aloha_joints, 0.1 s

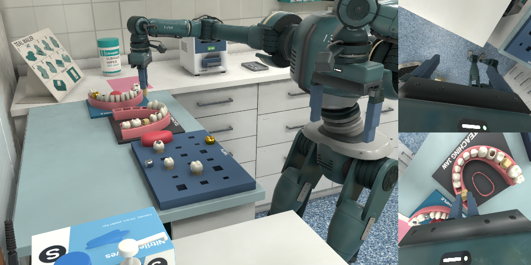R joints 93 78 -83 87 -89 99 -132, 428 -501 141, 0 1 -100, 64 77 1, 12. L joints 122 67 -97 108 -71 107 -137, 391 329 251, 0 0 -100, 0 -100 0, 110. Torso joints 419. Base. Camera 953 765 530, -47 -79 -40, -85 52 -3
[2.128, 1.175, -1.700, 1.880, -1.241, 1.869, -2.399, 1.00, 1.616, 1.370, -1.452, 1.520, -1.556, 1.728, -2.295, 0.11, 0.419, 0.000, 0.000, 0.000]

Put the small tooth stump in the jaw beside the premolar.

[2.128, 1.176, -1.700, 1.880, -1.242, 1.869, -2.399, 1.00, 1.606, 1.384, -1.451, 1.470, -1.577, 1.724, -2.404, 0.00, 0.419, 0.000, 0.000, 0.000]
